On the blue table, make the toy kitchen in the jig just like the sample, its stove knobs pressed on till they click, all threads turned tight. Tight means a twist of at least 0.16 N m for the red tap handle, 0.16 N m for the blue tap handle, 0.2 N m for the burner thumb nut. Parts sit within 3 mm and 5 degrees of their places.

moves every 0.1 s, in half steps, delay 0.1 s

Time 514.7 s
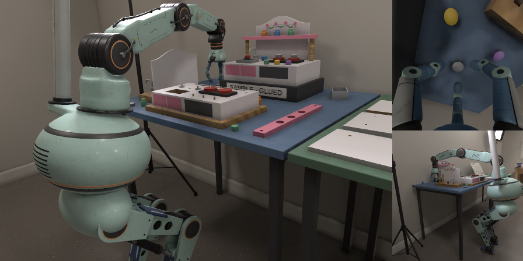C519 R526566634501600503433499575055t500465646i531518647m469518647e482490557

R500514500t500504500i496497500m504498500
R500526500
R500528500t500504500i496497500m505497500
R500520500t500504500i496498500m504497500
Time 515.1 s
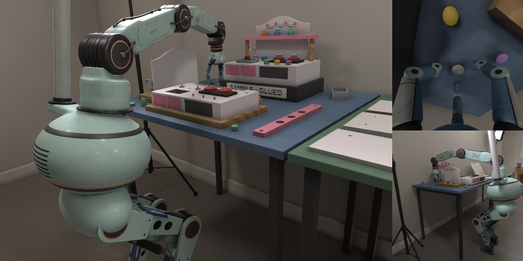C519 R526569634501600503433499575047t500468646i528516647m473516647e482491557

R500512500t500502500i497499499m503498499
Rt500508498i489494496m510494496
Rt500503500i496497499m505498499
Rt500509497i489494496m511494496
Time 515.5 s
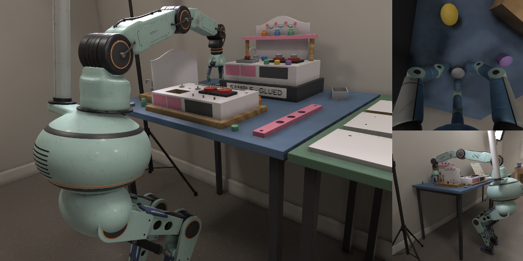C519 R526572634501600503434499575033t500474645i521512645m479512645e482492558

Rt500502501i500500502m500500502
Rt500502501i500500502m500500502
Rt500498501i502501501m499501501
Rt500508497i489494495m511494495
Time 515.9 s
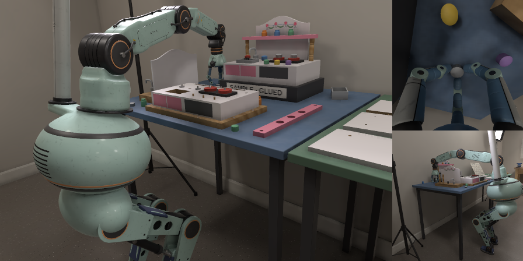C519 R526571634501600503434499575027t500478646i519511646m482511646e482492558

Rt500516493i480488489m520488489
Rt500498501i503502502m497501502
Rt500504498i495497498m504497498
Rt500511495i487492493m512493494
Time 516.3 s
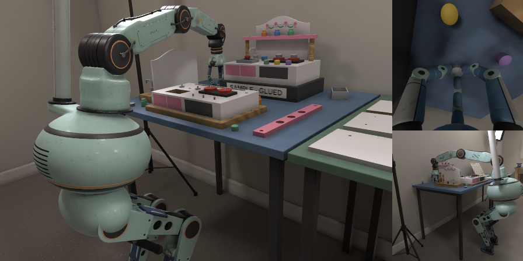C519 R526571634501600503433498575022t500479646i516510645m486508644e482492558

R500500500t500517492i480488487m518490489
R499480496500498500500
R498456489t500511495i486492492m514492492
R497424473500494500500i484491491m515492491
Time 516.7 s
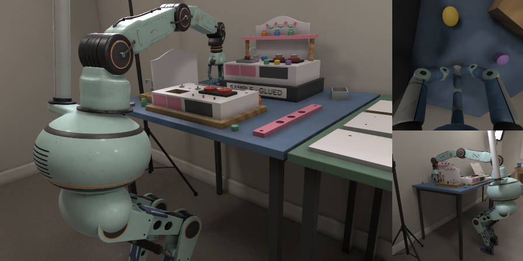C519 R526568633501600503433498574013t500485643i513507643m489506643e482490557

R494402457499488501500t500511495i483491490m516491490
R493394444499486501500i483490489
R492392434500484500500
R488412416499482501500
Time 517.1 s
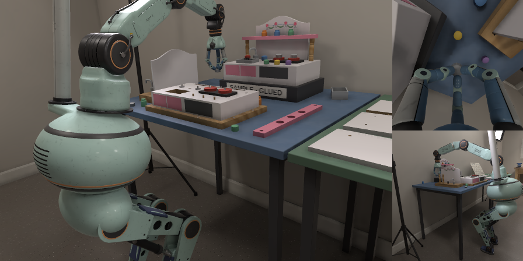C519 R525547623501600504427498568012t500485643i513507644m489506643e480471549

R486432399499480501500
R487460385497480500500
R487482376497480500500
R486494372499480501500
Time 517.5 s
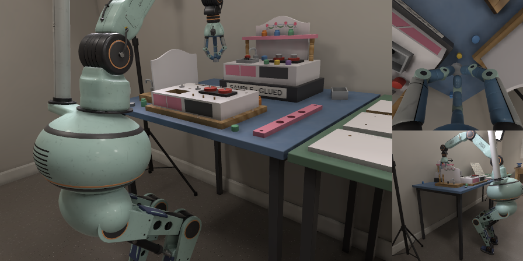C519 R522535600501600504417499556012t500485643i513507644m489506643e475448532

R486500375499478501500
R486502375497478500500
R486500372497480500500
R488500373497480500500
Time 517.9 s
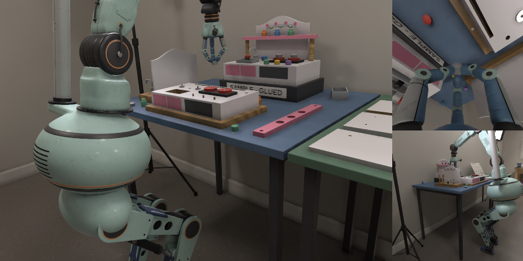C519 R519534573500600504410499543012t500485643i513507644m489506643e467433514

R488500373499478501500
R486500372499478501500
R486500372497480500500
R486502372497480500500
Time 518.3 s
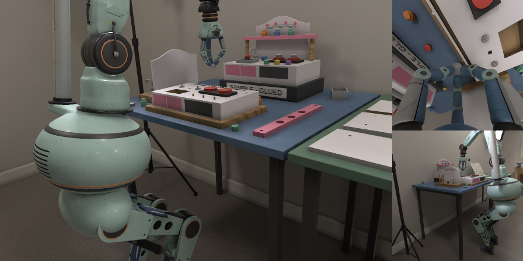C519 R515534545500600505404498528012t500485643i513507644m489506643e458426500

R487506376497480500500
R490518390497482500500
R491530416497484500500
R496534445497488500500
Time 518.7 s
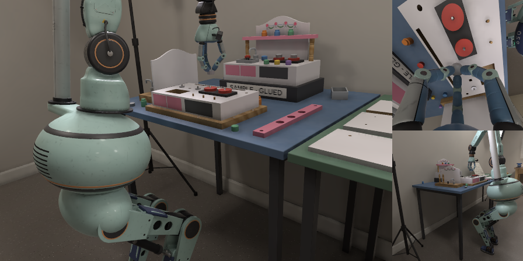C519 R512537520499600504401499514012t500485643i513507644m489506643e448422492

R499532466
R501524483497498500500
R500516494
R500510500
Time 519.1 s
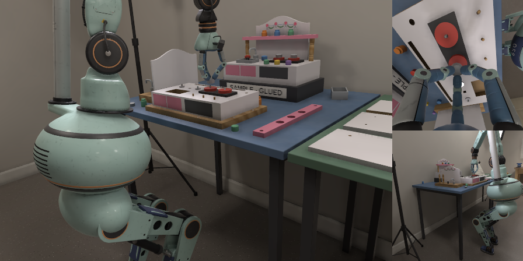C519 R512543513499600503400499510012t500485643i513507644m489506643e449423493

R500506500
R500504500
R500504500
hold
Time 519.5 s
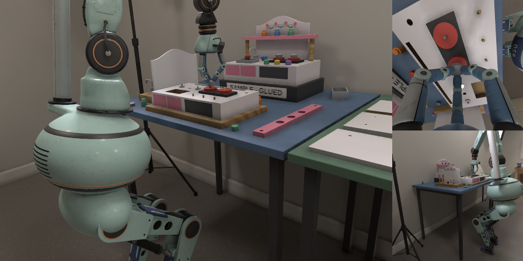C519 R512544513499600503400499510012t500485644i513507644m489506643e450423493

hold
hold
R499502501497500500500
R496506504493500498500
R500500500500500500500
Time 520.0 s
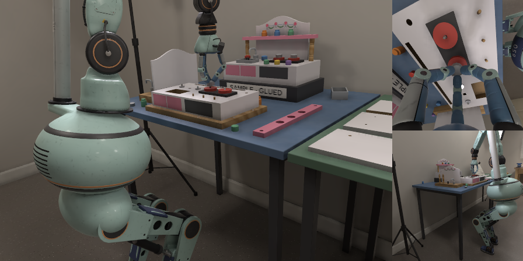C519 R512544513499600502400499510012t500485643i513507644m489506643e451423493

hold
hold
hold
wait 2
R501500501499500499500
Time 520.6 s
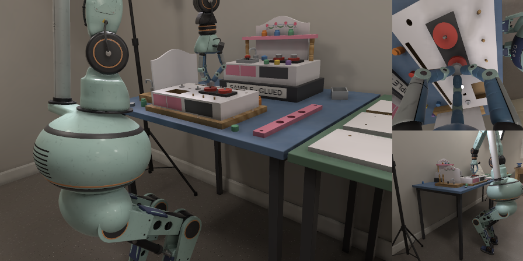C519 R512544513499600502400499510012t500485644i513507644m489506643e450423493

R500500503497500497500
R500502503494500497500
R499502501494500497500
R500502500
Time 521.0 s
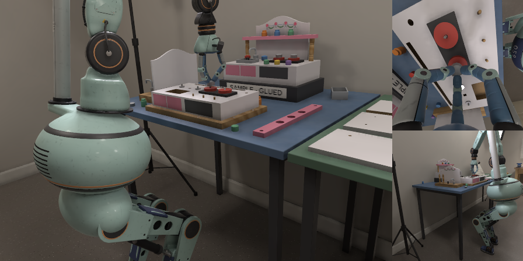C519 R512544514501600500400501510012t500485644i513507644m489506643e450423493

hold
hold
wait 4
R499502501497500500500
R494506503496500498500
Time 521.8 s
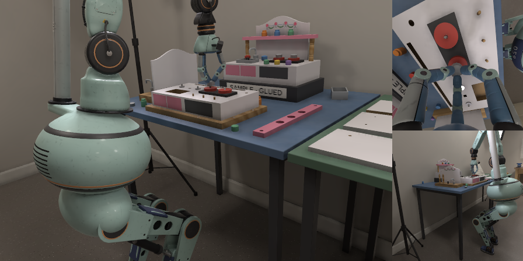C519 R512544514502600499401502510012t500485644i513507644m489506643e450423493

R493506504497500497500
R501500499501500501500
hold
hold
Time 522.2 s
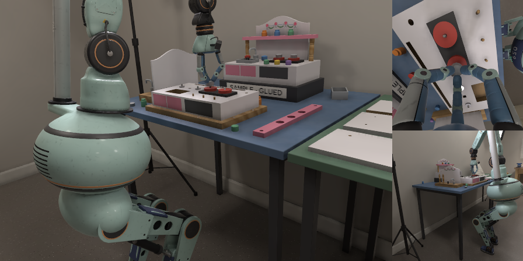C519 R511544514502600497401503510012t500485644i513507644m489506643e450423493

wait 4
R500502500
hold
hold
R500504500
R500502500
R500500500
R501500501
R501498499
R499496496
hold
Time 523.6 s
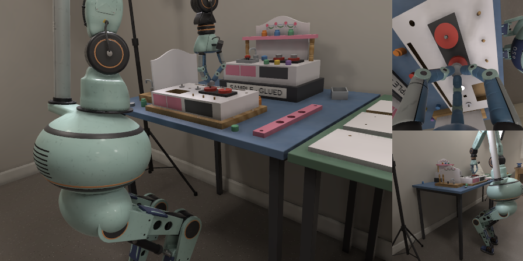C519 R512544514502600498401502510012t500485644i513507644m489506643e450423493

R499500501
R499502501
R500504500
hold
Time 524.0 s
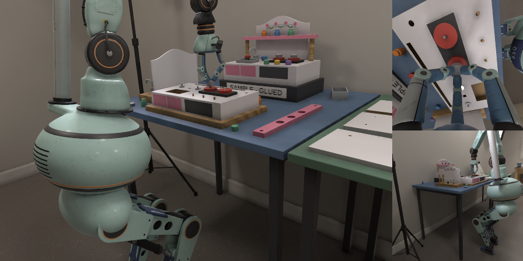C519 R511544514502600498401502510012t500485644i513507644m489506643e450423493

R500502500
R500504500
hold
R501502501
R499500501
R498498504
hold
R501498501
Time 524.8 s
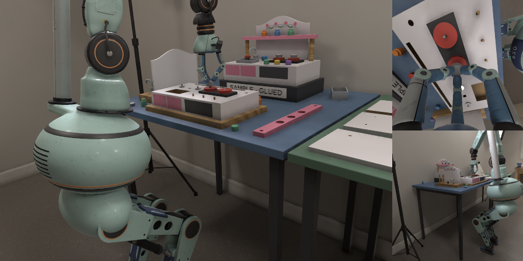C519 R511544514502600498401502510012t500485644i513507644m489506643e450423493

R503498500
hold
R501502501
hold
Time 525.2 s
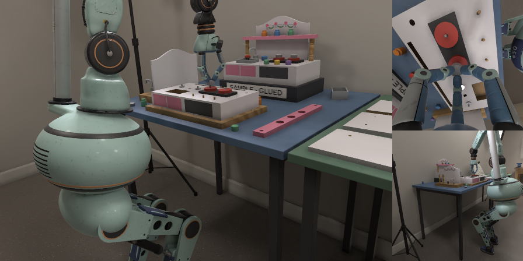C519 R512544514502600498401502510012t500485644i513507644m489506643e450423493

R500502500
R500502500
R500504500
hold
R499504499
R499502499
R501500499
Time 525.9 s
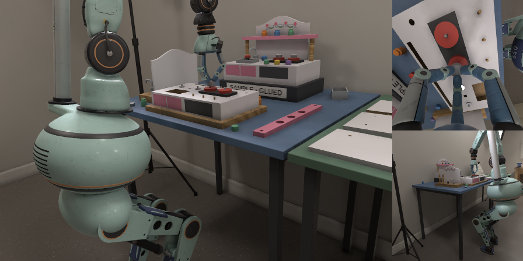C519 R512544514502600498401502510012t500485644i513507644m489506643e450423493

R503500497
hold
R501496499
hold
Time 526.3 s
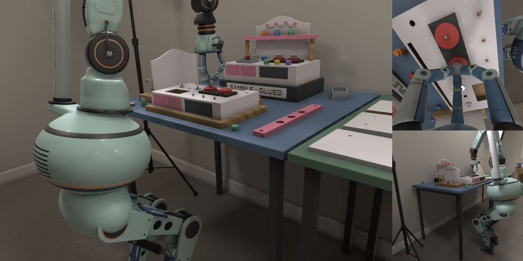C519 R512544514502600498401502510012t500485644i513507644m489506643e450423493

R500500497
hold
R500504500
hold
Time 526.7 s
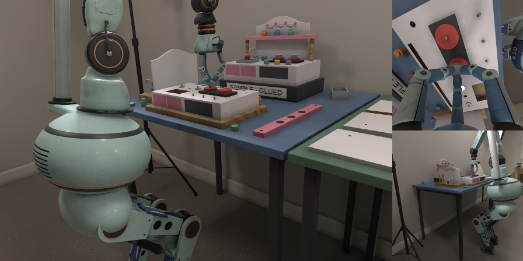C519 R512544514502600498401502510012t500485644i513507644m489506643e450423493

R500502500
R499504501
hold
R500502500
R499498499
R497500500
hold
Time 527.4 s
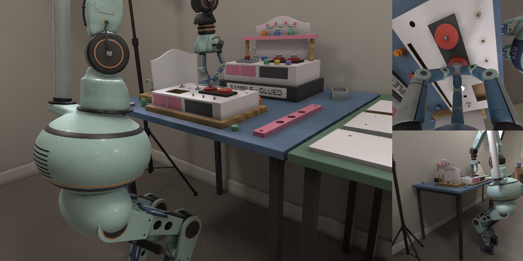C519 R512544514502600498401502510012t500485644i513507644m489506643e450423493

R500502500
R500504500
hold
R501504499
R501502499
R497500497
hold
R499498501
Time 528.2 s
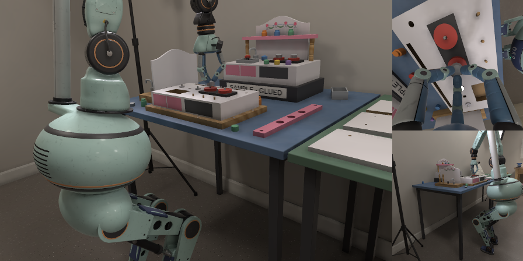C519 R511544513502600498401502510012t500485644i513507644m489506643e450423493

R499496501
R499498501
R500502500
hold
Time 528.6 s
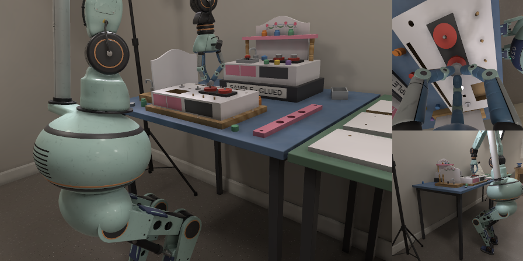C519 R511544514502600498401502510012t500485644i513507644m489506643e449423493

R500502500
R500504500
hold
R500504500
R500502500
R497500503
hold
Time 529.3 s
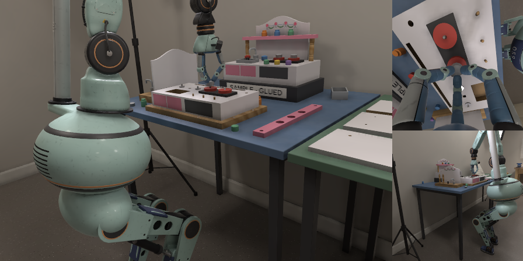C519 R511544514502600498401502510012t500485644i513507644m489506643e450423493

R500498503
R503496503
hold
hold
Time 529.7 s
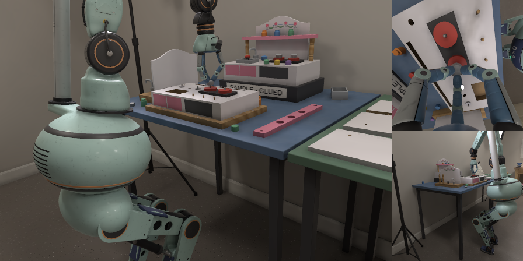C519 R511544514502600498401502510012t500485644i513507644m489506643e450423493

R499502501
R500504500
R500504500
R500504500
hold
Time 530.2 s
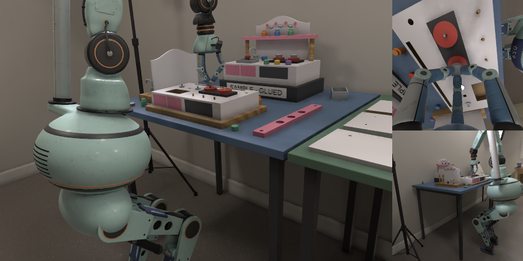C519 R511544514502600498401502510012t500485644i513507644m489506643e450423493

hold
R500502500
R501500501
hold
R501498501
R503496500
hold
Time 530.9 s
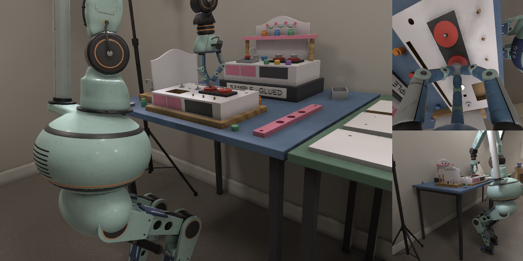C519 R511544514502600498401502510012t500485644i513507644m489506643e450423493

R500500500
R500502500
R500504500
hold
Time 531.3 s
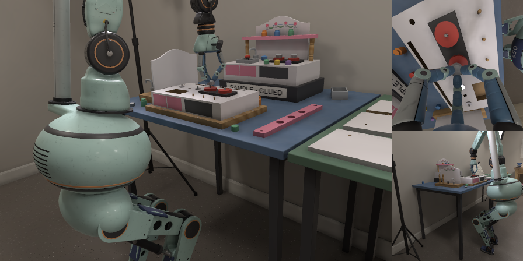C519 R512544514502600498401502510012t500485644i513507644m489506643e450423493

R500502500
R500504500
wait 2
R501500501
R503500500
R503500497
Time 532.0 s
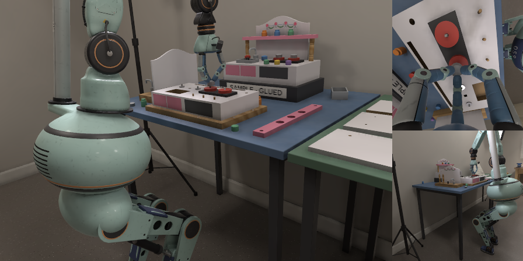C519 R512544515502600498401502510012t500485644i513507644m489506643e450423493

R502496496
hold
hold
R500502500
